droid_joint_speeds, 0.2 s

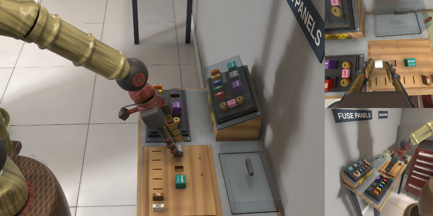R joints -25 -18 44 107 -17 26 32, 501 185 43, 40 5 -92, 13 -99 1, 39. Torso joints 86. Camera 548 -599 906, -8 73 -68, 99 10 0

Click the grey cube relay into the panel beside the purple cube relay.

[0.02, 0.07, 0.06, -0.04, -0.06, -0.10, 0.05, 0.71, 0.000]
